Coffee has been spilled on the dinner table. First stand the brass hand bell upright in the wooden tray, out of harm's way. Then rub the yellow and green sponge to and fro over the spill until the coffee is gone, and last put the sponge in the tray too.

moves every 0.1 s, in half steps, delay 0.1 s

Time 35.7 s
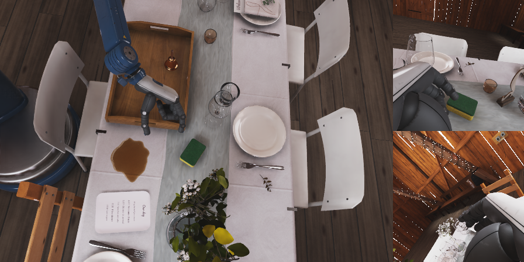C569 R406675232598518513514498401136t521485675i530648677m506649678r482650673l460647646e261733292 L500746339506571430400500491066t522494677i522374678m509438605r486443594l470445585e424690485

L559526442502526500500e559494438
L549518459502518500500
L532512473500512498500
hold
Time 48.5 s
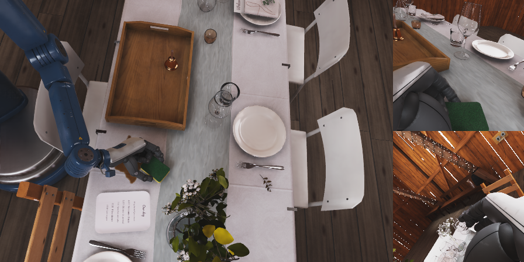C569 R406674232598518513514498401136t521485675i530648677m506649678r482650673l460647646e261733292 L490770311562572468454499411036t521473677i521395678m509438605r486443594l469445584e391735404

Lt500489500i500512500
Lt500494499i500508498
Lt501482496i502520495m500500496r500500497l501499497
Lt502471492i504530491r500500496l501499496
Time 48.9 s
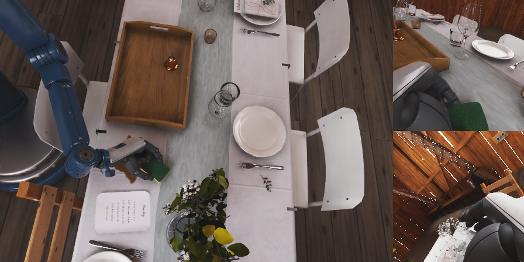C569 R406674232598518513514498401136t521485675i530648677m506649678r482650673l460647646e261733292 L490770311562572468454499411027t521468677i521402678m509438605r486443594l469445584e391735404

Lt502469492i504530491m500500495r500500496
Lm500500495r500500496l501499496
Lt501480494i503519494r500500496
Lt501484496i503516496m500500496r500499496l501499497
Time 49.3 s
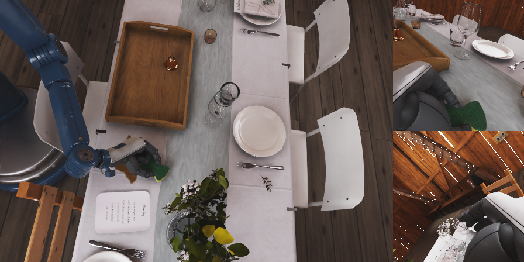C569 R406674232598518513514498401136t521485675i530648677m506649678r482650673l460647646e261733292 L490770311562572468454499411008t522456675i522415676m509438599r486443589l470443579e391735404

Lt501487497i502512497m500500496r500499496l500499497
Lt500490498i501510498m500500496r500499496l500499497
Lt500492498i500508498m500500496r500499496l500499497
L494498497500496500500t500495499i500505499m500500496r500499496l500499497
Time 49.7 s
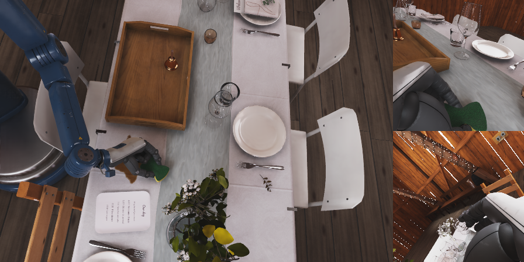C569 R406674232598518513514498401136t521485675i530648677m506649678r482650673l460647646e261733292 L490770311562572468454499411011t522458676i522413677m509438594r486442584l470442575e391735404

L483500486500484500500t500496499i500504499m500499497r499499497
L471502472500472500500t500496500i501504500m500499500r499498499l501500500
L465500467500468500500t500496500i501505499m500500503r499499502l501501502
L465500465500468500500t500496500i501505499m500501505r500500504l501502504
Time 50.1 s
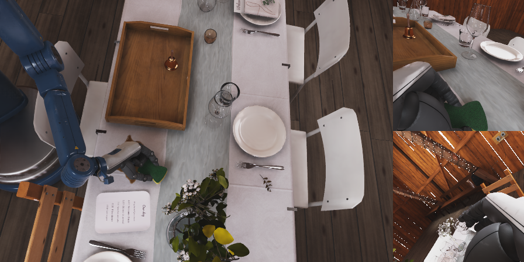C569 R406674232598518513514498401136t521485675i530648677m506649678r482650673l460647646e261733292 L487770308565572476466499406018t522461677i522407679m509437591r486441581l469441573e389734396

L467500467500466500500m500501506r500501505l501502505
L453500472500470502500m500500506r500501505l501502504
L420500483500482502500t499495499m500500505r500501504l501501504
L391500494500490502500t499495499m500500504r500501504
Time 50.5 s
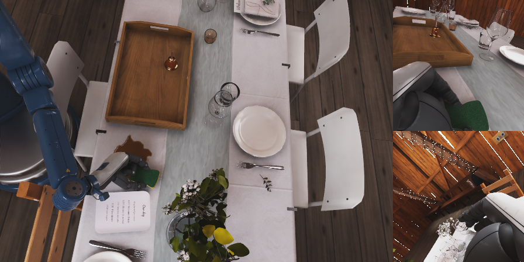C569 R406675232598518513514498401136t521485675i530648677m506649678r482650673l460647646e261733292 L481770303569571489485499401020t522463678i522405679m509438597r486442586l470443578e384731378

L378502501500494500500m500500503l500500503
L412502500i500507499r500500502
L502502502502498500500m499500502r500500502
L585502502
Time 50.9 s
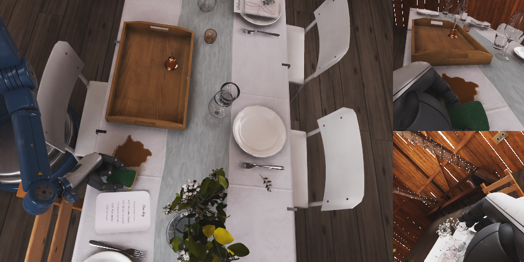C569 R405674232598517513514498401136t521485675i530648677m506649678r482650673l460647646e261733292 L459770302570571492489499401022t522465678i522405679m509438602r486442591l469444582e371733378

L621502503500498502500l501500501
L587502506m500500501
L501500512
R496496504 L423500517
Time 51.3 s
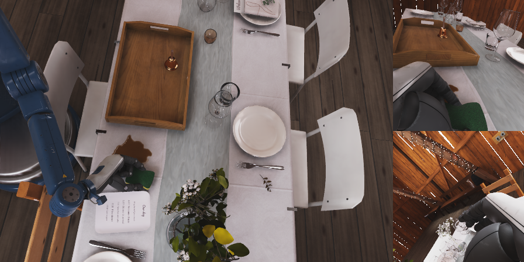C569 R406675232598518513514498401136t521485675i530648677m506649678r482650673l460647646e261733292 L478770303569572494491500400021t521465678i521406679m509439603r486443592l470444583e382730374

L387500520m500499501
L381502519
L385504516r500500501
L421504515e462510522
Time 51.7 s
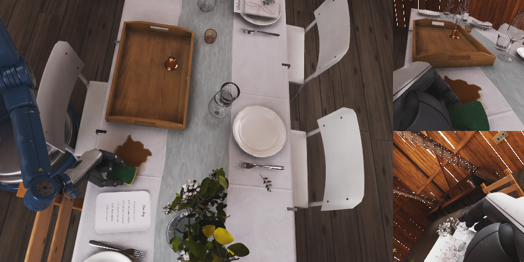C569 R405674232598517513514498401136t521485675i530648677m506649678r482650673l460647646e261733292 L457770306569572493490499400022t523465678i521405680m509438603r486443592l470444583e369734380

R502498502 L503502512
L579502511
L615502508
L621502509e577486483
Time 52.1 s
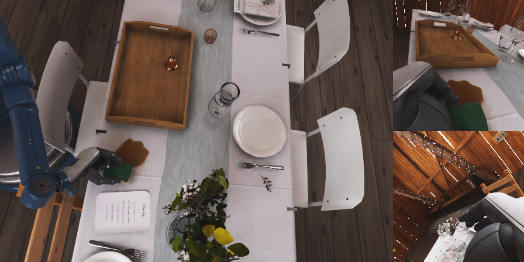C569 R405674232598518513514498401136t521485675i530648677m506649678r482650673l460647646e261733292 L460770308570572493491500400022t521465678i521406679m509438603r486443593l470444583e368735382

L617498509
L583498513
L497500514
L417502518
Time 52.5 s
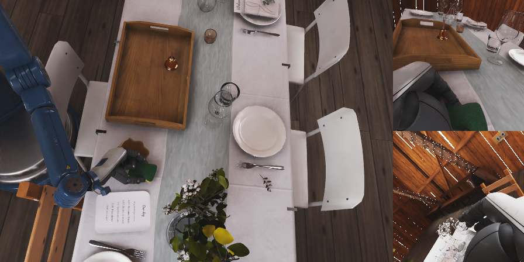C569 R406675232598518513514498401136t521485675i530648677m506649678r482650673l460647646e261733292 L480770309569572493491500400022t521465678i521406679m509438603r486443593l470444583e382732379

L381502521e431520536
L375502519
L377502517
L413504516
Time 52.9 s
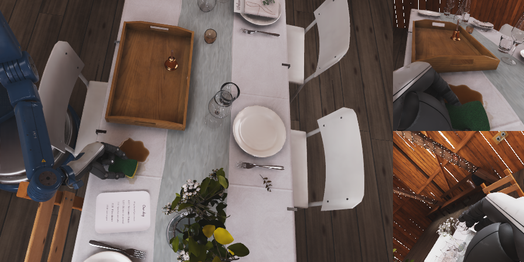C569 R406674232598517513514498401136t521485675i530648677m506649678r482650673l460647646e261733292 L457770313569572493490499400023t523466678i521406680m509438603r486443593l470444583e369736386

L501504512e507500505
L579502509
L615500508
L621502507
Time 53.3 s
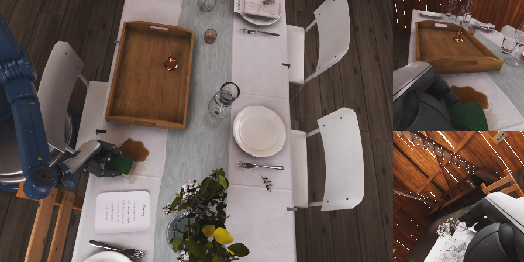C569 R405674232598518513514498401136t521485675i530648677m506649678r482650673l460647646e261733292 L460770315569572493490500400022t521465678i521406679m509438603r486443593l470444583e368736388

L621500507e579484481
L585498510
L499500514
L419500519
